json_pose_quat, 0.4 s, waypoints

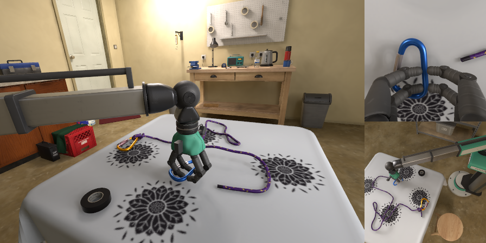R 773 576 735, 0 0 -100, 98 -19 0, 6, tips 18 -12 130, 18 11 130, -18 11 131, -18 -11 130. Camera 959 167 1072, -41 84 -34, 90 42 -5
{"arm": {"position": [0.773, 0.576, 0.735], "rotation": [0.000, 0.770, 0.638, 0.002], "gripper": 0.006, "thumb": [0.018, -0.012, 0.130], "index": [0.018, 0.011, 0.130], "middle": [-0.018, 0.011, 0.131], "ring": [-0.018, -0.011, 0.130]}}

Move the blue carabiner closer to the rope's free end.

{"arm": {"position": [0.773, 0.576, 0.745], "gripper": 0.000, "thumb": [0.018, -0.008, 0.128], "index": [0.018, 0.004, 0.127], "middle": [-0.018, 0.005, 0.127], "ring": [-0.018, -0.004, 0.127]}}
